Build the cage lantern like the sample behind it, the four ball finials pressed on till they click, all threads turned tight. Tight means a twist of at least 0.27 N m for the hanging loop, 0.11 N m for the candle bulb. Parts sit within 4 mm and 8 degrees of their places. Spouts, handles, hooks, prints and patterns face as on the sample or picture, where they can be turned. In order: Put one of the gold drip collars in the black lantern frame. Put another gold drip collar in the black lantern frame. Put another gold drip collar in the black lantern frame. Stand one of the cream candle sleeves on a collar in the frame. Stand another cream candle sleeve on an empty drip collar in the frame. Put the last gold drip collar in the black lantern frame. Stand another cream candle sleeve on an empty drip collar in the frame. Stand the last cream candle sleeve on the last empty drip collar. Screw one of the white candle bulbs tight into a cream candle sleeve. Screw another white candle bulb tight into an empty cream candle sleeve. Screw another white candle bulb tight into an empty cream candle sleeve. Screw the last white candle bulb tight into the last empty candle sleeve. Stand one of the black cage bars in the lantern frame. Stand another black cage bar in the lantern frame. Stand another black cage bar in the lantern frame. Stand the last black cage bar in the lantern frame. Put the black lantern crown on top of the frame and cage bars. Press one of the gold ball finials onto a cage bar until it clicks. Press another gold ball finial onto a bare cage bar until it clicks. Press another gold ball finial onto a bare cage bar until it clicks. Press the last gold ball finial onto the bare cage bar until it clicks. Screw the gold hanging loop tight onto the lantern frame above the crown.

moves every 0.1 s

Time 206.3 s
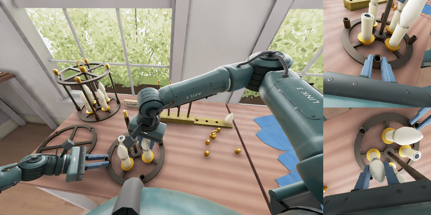C541 R487605310487599507408485537034e566536319 L446628304580550533538500408020e369558232

R500501500499552500500e490497501
R500501500499552500500
R500501500500548500500
R499500500500530500500
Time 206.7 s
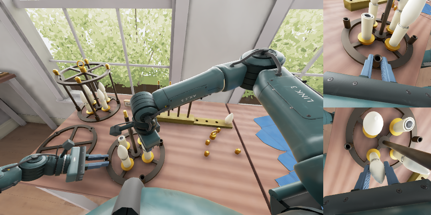C541 R487605310493599513450485586034e561535319 L446628304580550533538499408020e369558232

hold
R499500500500502501500
hold
hold
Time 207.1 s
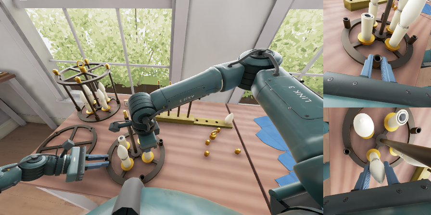C541 R487605310495599514467485593034e561535319 L446628304580550533538499408020e369558232

R499500500500478500510
R498500500500457500507
R499500500500449501500e512500498
R499500500499449501500
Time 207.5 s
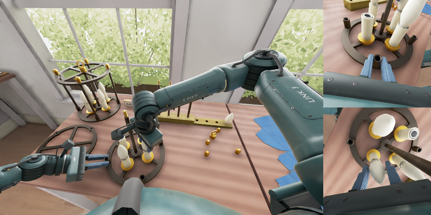C541 R487605310491599512434485573041e564535319 L446628304580550533538499408020e369558232

R500500500500449500500
R500500500500449500500
R500500499500448500500
R499500499500449500500
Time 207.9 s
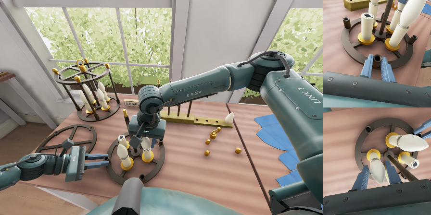C541 R487604310486599502401485508041e567537319 L446627304580550533538499408020e369558232

R499500499500448500500e499503501
R500500499500448500500
R501500499500448500500
R501500500500449500500
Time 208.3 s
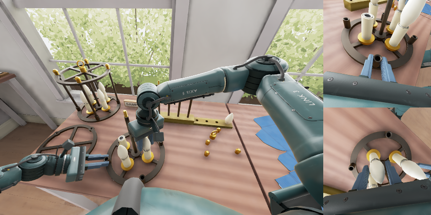C541 R487605309490599490430486430041e566539319 L446628304580550533538500408020e369558232

R500500500501449500500
R500500500501452500500e488500501
R500500500500469500500
hold
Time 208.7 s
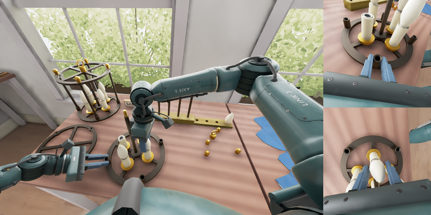C541 R487605309497599487482487403041e562540319 L446627304580550533538499408020e369558232

hold
hold
R500500500500521500486
R500500500500542500500
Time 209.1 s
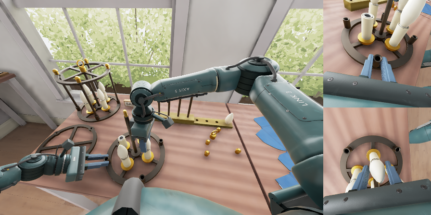C541 R487605309496599487474486404038e563540319 L446627304580550533538499408020e369558232

R500500500500550500500
R500501500500551500500
R500501500500551500500e507493499
R500501500500552500500
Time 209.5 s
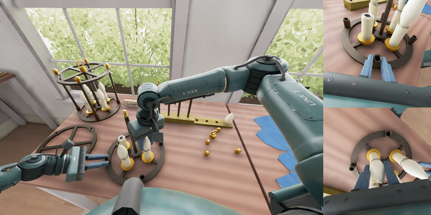C541 R487605310488599492422486439034e567538319 L446627304580550533538500408020e369558232

R500501500500551500504
R500501500499551500500
R500501500499552500500e495494499
R500501500500552500500
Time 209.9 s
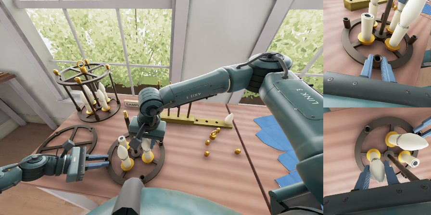C541 R487605310486599504403485520034e567536319 L446627304580550533538499408020e369558232

R500501500500551500500
R500501500499551500500
R500501500500551500500
R500501500500548500500
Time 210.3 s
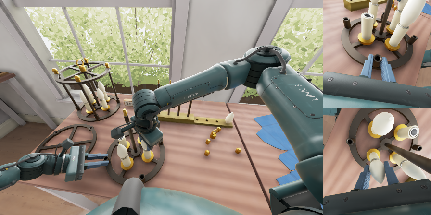C541 R487604310492599513443485580034e562534319 L446626304580550533538499408020e369557232

R499501500500531500500
hold
R499501500500502501500
hold
